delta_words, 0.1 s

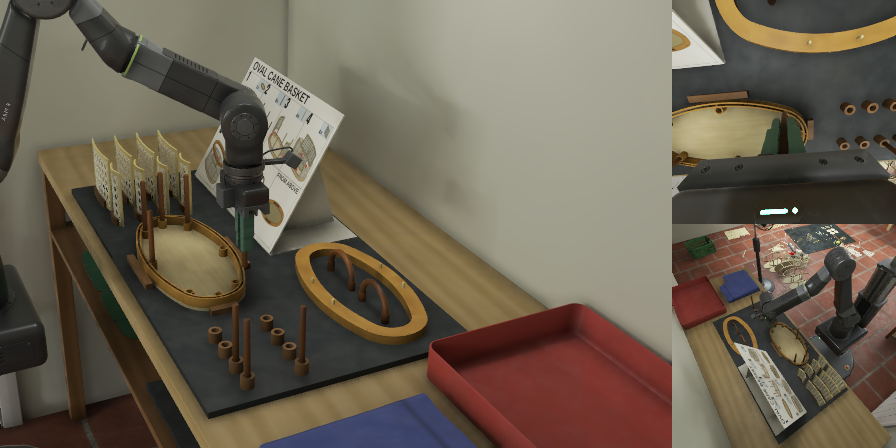R -132 716 1386, 0 100 -1, 46 -1 -89, 9. Base. Camera 824, 2 44 90, 100 -4 0

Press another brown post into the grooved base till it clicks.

R left 24 up 1 away 54 tipaway 0 close 9 B500500500
